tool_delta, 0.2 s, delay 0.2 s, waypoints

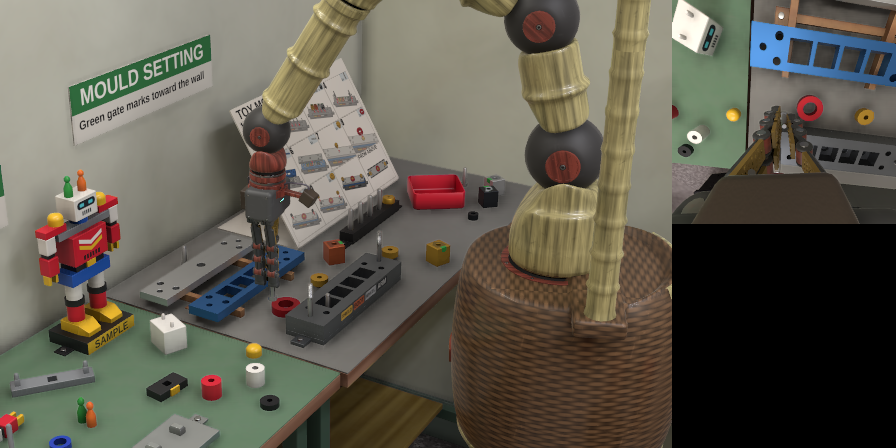R -119 914 1784, -1 100 0, 35 0 94, 8. Base. Camera 1017, 0 42 91, 100 0 0

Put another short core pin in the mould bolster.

R430569470500499498499 B500500500
